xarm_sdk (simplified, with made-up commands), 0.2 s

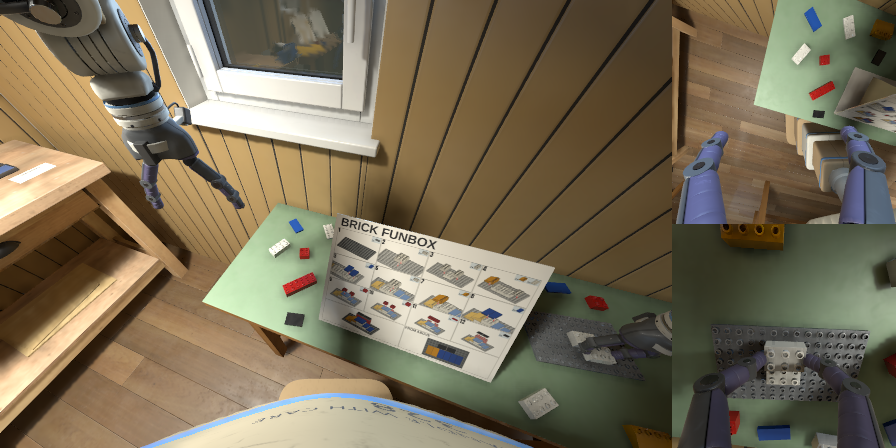R 218 -608 48, -1 0 -100, 18 98 0, 41, tips 0 -28 146, 0 30 146. L 399 252 344, 0 0 -100, 0 -100 0, 126, tips 0 75 146, 0 -74 147. Base. Head 0 48. Camera 96 -2 622, 67 0 -74, 0 -100 0
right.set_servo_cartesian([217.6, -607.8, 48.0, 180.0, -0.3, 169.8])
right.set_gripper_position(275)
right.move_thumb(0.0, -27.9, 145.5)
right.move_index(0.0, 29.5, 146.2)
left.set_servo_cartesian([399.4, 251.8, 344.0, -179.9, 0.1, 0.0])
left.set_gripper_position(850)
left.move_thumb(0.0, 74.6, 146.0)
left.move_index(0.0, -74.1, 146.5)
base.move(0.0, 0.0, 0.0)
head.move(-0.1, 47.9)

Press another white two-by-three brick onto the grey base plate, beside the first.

right.set_servo_cartesian([219.8, -608.8, 38.0, 180.0, -0.2, 169.8])
right.set_gripper_position(176)
right.move_thumb(0.0, -2.6, 136.8)
right.move_index(0.0, -8.4, 130.2)
left.set_servo_cartesian([399.7, 251.9, 343.9, -179.9, 0.1, 0.0])
head.move(-0.1, 48.1)
